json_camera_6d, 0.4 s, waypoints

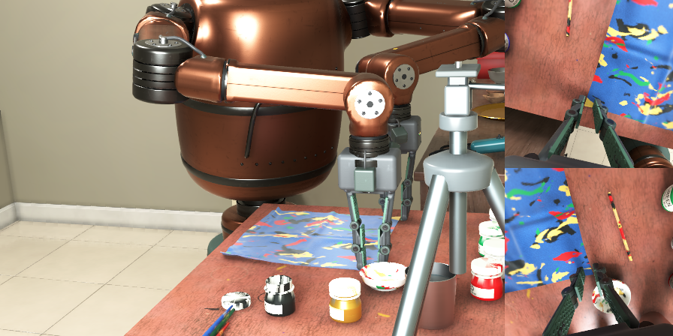R 199 148 1293, 6 96 26, 95 3 -32, 21. L 282 80 1525, 7 96 26, -94 -2 33, 21. Camera 511, -7 -96 -26
{"right": {"position": [0.199, 0.148, 1.293], "rotation": [0.317, -0.267, 0.910, 0.946, 0.027, -0.322], "gripper": 0.021}, "left": {"position": [0.282, 0.080, 1.525], "rotation": [-0.320, 0.267, -0.909, -0.945, -0.022, 0.326], "gripper": 0.021}}

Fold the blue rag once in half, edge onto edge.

{"right": {"position": [0.200, 0.153, 1.294], "rotation": [0.318, -0.264, 0.911, 0.946, 0.025, -0.323], "gripper": 0.000}, "left": {"position": [0.283, 0.085, 1.526], "rotation": [-0.315, 0.266, -0.911, -0.947, -0.022, 0.320], "gripper": 0.000}}
